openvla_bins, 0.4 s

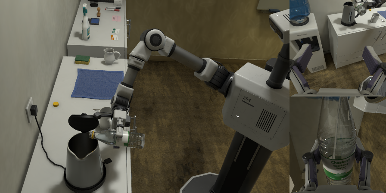R -104 169 1098, 3 64 -77, -23 75 62, 57. L 441 284 782, -94 -1 33, 27 -57 78, 96. Camera 1061, 9 -78 -62

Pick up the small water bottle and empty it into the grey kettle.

128 124 125 130 140 113 142 128 128 128 128 128 128 255
